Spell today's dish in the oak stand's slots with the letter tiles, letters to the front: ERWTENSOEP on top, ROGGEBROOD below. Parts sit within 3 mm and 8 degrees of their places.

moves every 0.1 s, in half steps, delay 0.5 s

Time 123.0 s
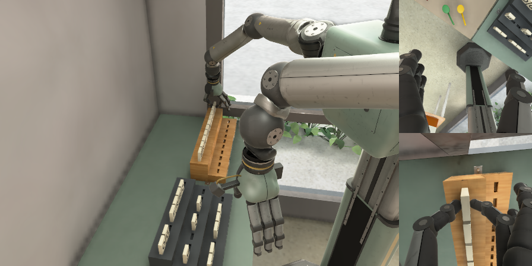C535 R514719622503599514598500480011t500485645i523579644m500514646r477578644e555599570 L524637366501600501470500595126t500576645i523426647m500426647r477426647e582538324

Ri500507494r500508494
R503496498i500505496
hold
R503490498r500501499
R502476499
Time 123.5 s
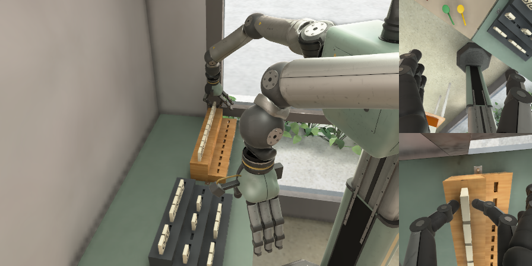C535 R514719622503599514598500480019t500481645i523593637m500518646r477592637e555599570 L524637366501600501470500595126t500576645i523426647m500426647r477426647e582538324

R502456496
R502438493
R498434481497500500500
R494440462
R486458438
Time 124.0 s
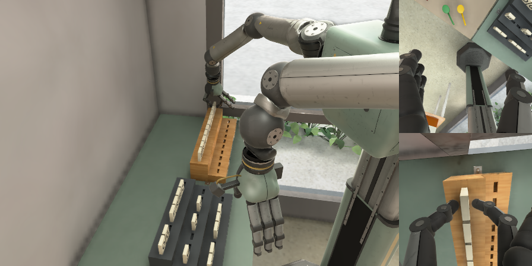C535 R514718622503599514598500480020t500480645i523602629m500518646r477602630e556599570 L524637366501600501470500595126t500576645i523426647m500426647r477426647e582538324

R481476414
R475490401497500500500
R476500398496500501500
R475506396
R476506395
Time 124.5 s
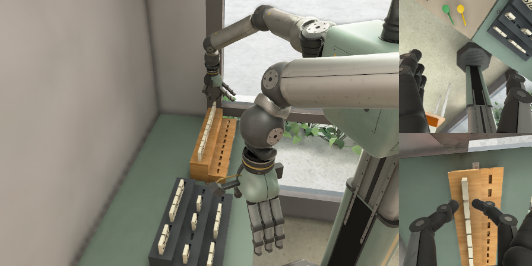C535 R513704617503599513598500480020t500480645i523602629m500518646r477601630e565592574 L524637366500600501470500595126t500576645i523426647m500426647r477426647e582538324

R476506395496500501500
R477506397
R476506395
R475506394498500501500
R476506398497500502500
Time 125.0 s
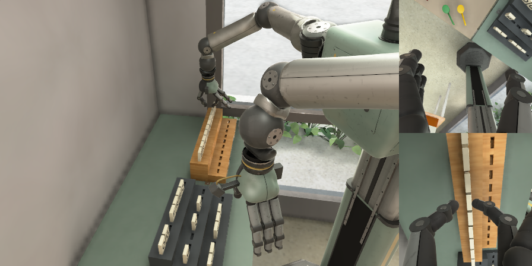C535 R506701592502599512598500480020t500480645i523602629m500518646r477601630e567591575 L524637366501600501470500595126t500576645i523426647m500426647r477426647e582538324

R474506396496500501500
R474506396e441510472
R474506396497500500500e440504467
R475504396497500502500
R476506395
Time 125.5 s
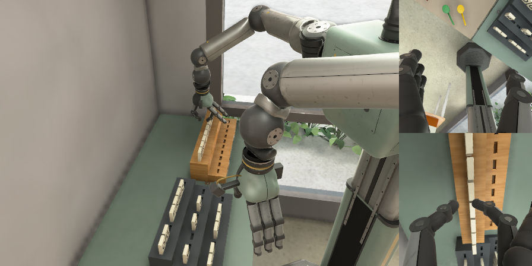C535 R499703563502600510598500480020t500480645i523602629m500518646r477601630e558593572 L524637366501600501470500595126t500576645i523426647m500426647r477426647e582538324

R476506395497500500500
R476506395497500500500
R476504398497500502500
R476504398
R476506395497500500500
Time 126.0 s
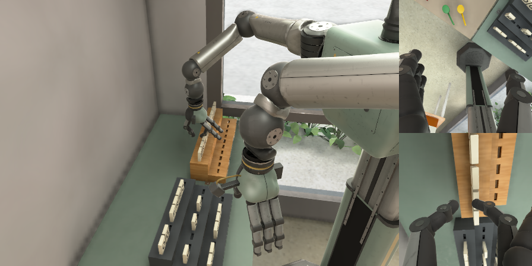C535 R492705538502600507598500480020t500480645i523602629m500518646r477601630e544596564 L524637366500600501470500595126t500576645i523426647m500426647r477426647e582538324

R474506396497500500500e442512426
R475506394497500502500
R474504396
R474506396498500501500
R476506398497500500500
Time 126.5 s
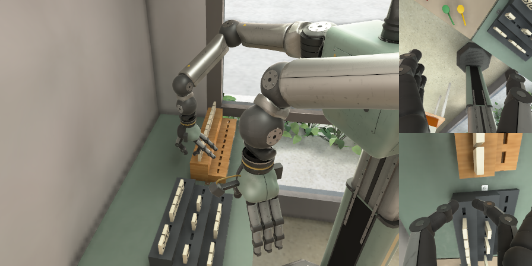C535 R484707510501600504598500480020t500480645i523602629m500518646r477601630e528601550 L524637366501600501470500595126t500576645i523426647m500426647r477426647e582538324

R481508404496500501500
R482512413
R485514436
R490516457
R497514482
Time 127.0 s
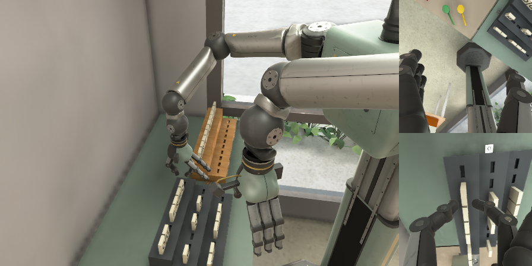C535 R476710478501600502598500479020t500480645i523602629m500518646r477601630e514605530 L524637366501600501470500595126t500576645i523426647m500426647r477426647e582537324

hold
R501500502
hold
R503498500
hold
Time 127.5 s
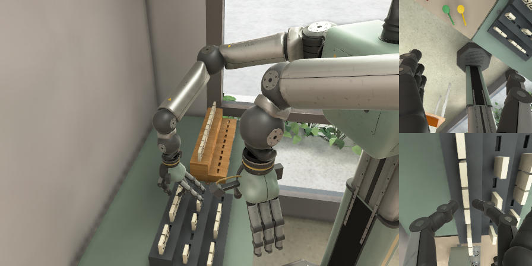C535 R471713458501600500598499479020t500480645i523602629m500518646r477601630e509609511 L524637365500600501470500595126t500576645i523426647m500426647r477426647e582537324

hold
hold
R502498503
hold
hold
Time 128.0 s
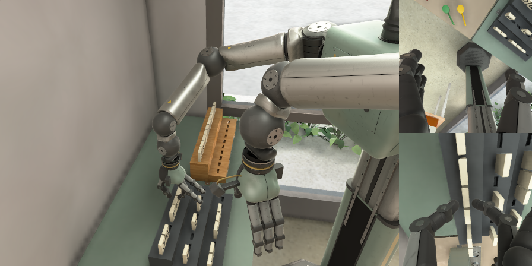C535 R471715457501600500598500479020t500480645i523602629m500518646r477601630e508610511 L524637366500600501470500595126t500576645i523426647m500426647r477426647e582537324

hold
R503510498
R503522498t500501500m500499500
R503528500t500504500m500496500
R503526500
R503520500t500504500m500496500
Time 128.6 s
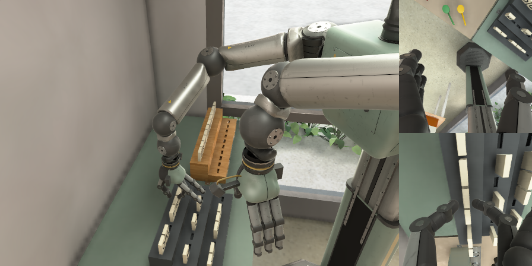C535 R471715457500600500598500479020t500480645i523602629m500518646r477601630e509610511 L524637365501600501470500595126t500576645i523426647m500426647r477426647e582537324

R503510500t500504500m500496500
Rt500504500m500496500
Rt500504500m500496500
Rt500502499m500496498r500501499
R503496500t500507497i500496503m500488495r500499501
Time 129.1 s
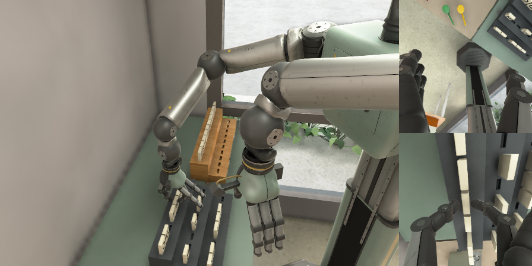C535 R471721457501600500598499479015t500483645i523602629m500515646r477601630e509613509 L524637365500600501470500595126t500576645i523426647m500426647r477426647e582537324

R503484500t500512494i500494505m500480490r500496504
R501466502t500513494i500494505m500479490r500493506e495480504
R500438500t500514494i500494505m500479490r500492506e494464512
R503418500i500494505e495458516
R504408502i500493505r500494504e496454518
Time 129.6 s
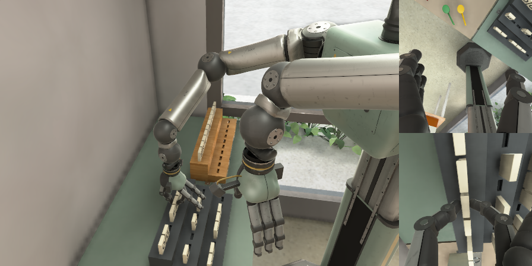C535 R471722457500600500598500479009t500486645i523602630m500512646r477601631e509614508 L524637365500600501470500595126t500576645i523426647m500426647r477426647e582537324

R509416508i500493504r500493504e498456521
R519438526500500500500i500494504r500493504e502456533
R533464543i500494504r500494504e511466547
R547494565i500493504r500494503e521488562
R559518581i500496502e533504573
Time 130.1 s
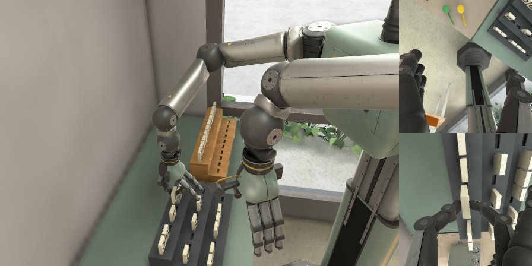C535 R471710457500600500598500479006t500487644i523594636m500511646r477593637e508607512 L524637365501600501470500595126t500576645i523426647m500426647r477426647e582537324

R562532586
R562538586i500499500r500497501
R563540587i500498501r500497501
R562538586
R563538583499498498500i500497501r500498501
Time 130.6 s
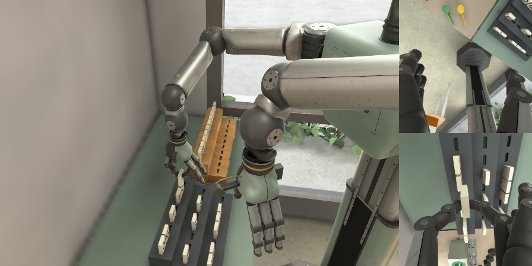C535 R479698469500600500598500479006t500487644i523583643m500511646r477583643e511597525 L524637365500600501470499595126t500576645i523426647m500426647r477426647e583538324

R564538585
R562538586500500500500
R561540584
R556542578
R549540565
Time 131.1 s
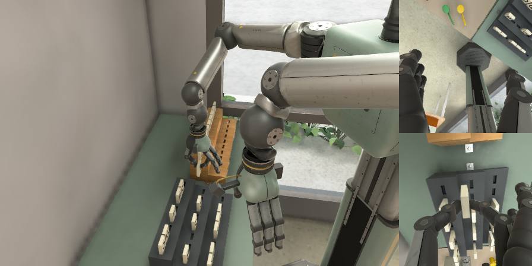C535 R495709493500600500598500480006t500487644i523581644m500511646r477578645e525600547 L524637366501600501470500595126t500576645i523426647m500426647r477426647e582537324

R534534542
R518528521
R508516507
hold
hold
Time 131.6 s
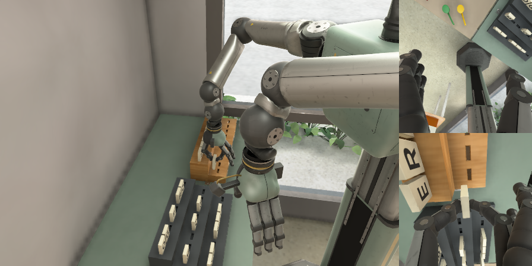C535 R511720515500600500598500480006t500487644i523579645m500511646r477577645e542601562 L524637366500600501470500595126t500576645i523426647m500426647r477426647e582537324

hold
R503504498
R502512496
R502516496
R503514498
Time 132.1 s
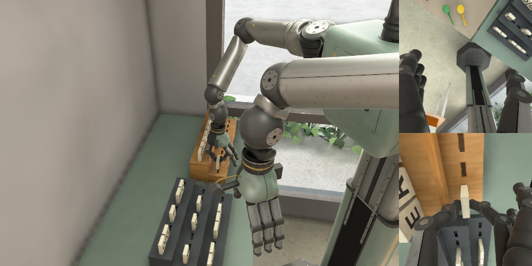C535 R514726520500600500598500480006t500487644i523579645m500511646r477577645e545602564 L524637366501600501470500595126t500576645i523426647m500426647r477426647e582537324

R502512499
R502510499
R504510499
R504508499
hold
hold
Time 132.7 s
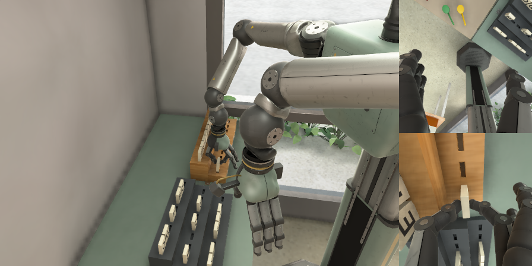C535 R514729519500600500598500480006t500487644i523579645m500511646r477577645e543603563 L524637366500600501470500595126t500576645i523426647m500426647r477426647e582537324

R502498499
hold
Rt500510496i500499500m500484493
Rt500503499m500494498
Rt500499500i500501500m500501500
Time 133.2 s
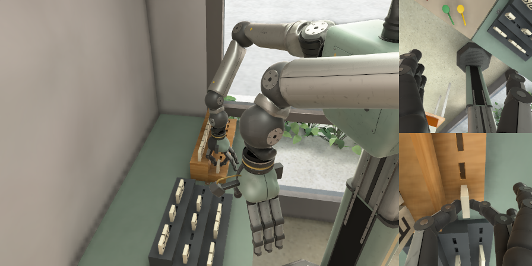C535 R514732519500600500598500480006t500487644i523579645m500511646r477577645e542605562 L524637366501600501470500595126t500576645i523426647m500426647r477426647e582537324

Ri500501500
Rt500499500
Rt500499500m500500499
Rt500498500m500502500
Rm500502500
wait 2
R502496499
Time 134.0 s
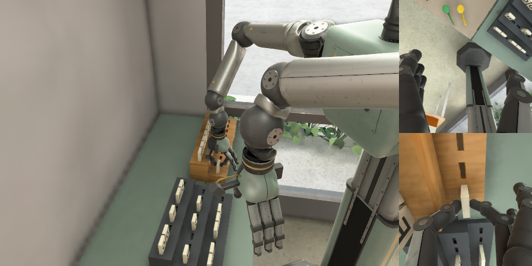C535 R514732519500600500598500480010t500485644i523579645m500513646r477577645e542605562 L524637366501600501470500595126t500576645i523426647m500426647r477426647e582537324

hold
Ri500504498r500505498
R503498498i500510495r500510495
R503496498t500498500i500509495m500502500
R503484498t500497500i500510494m500503500r500510494
R502468499i500511492r500512492
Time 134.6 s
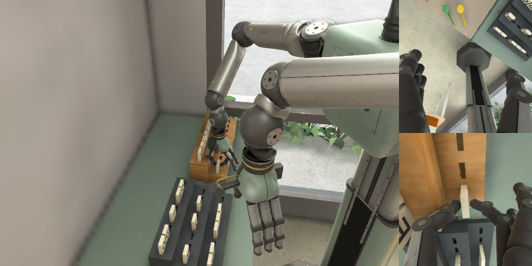C535 R514732519500600500598500480014t500484644i523579645m500515646r477577645e542604562 L524637366501600501470500595126t500576645i523426647m500426647r477426647e582537324

R500446497t500498500i500511492r500512491
R497430492i500510493r500511492
R479432476t500499500
R461446459i500504497m500501500r500504497
R444464439r500501499
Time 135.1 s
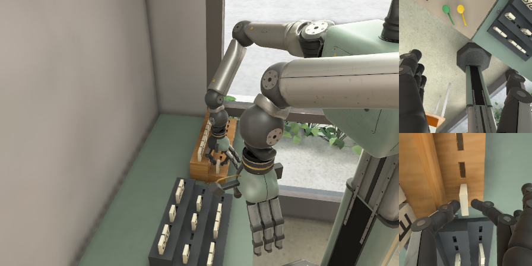C535 R514730519500600500598500480016t500482645i523588640m500516646r477587640e543604562 L524637366501600501470500595126t500576645i523426647m500426647r477426647e582537324

R429478426i500501499r500501499e425508444
R424488419
R427494423r500502498
R428496421
R428498424i500502498
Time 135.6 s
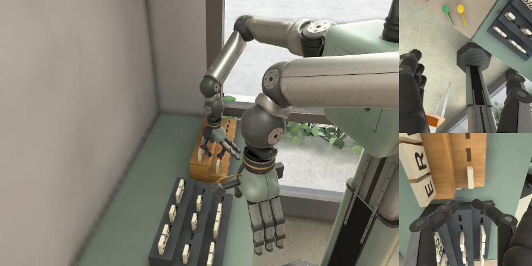C535 R508714513500600500598500480020t500480645i523602630m500518646r477602630e544599564 L524637366500600501470500595126t500576645i523426647m500426647r477426647e582537324

R434502429
R443506438
R463512458501500502500r500503497
R480516477
R494510492e490500480
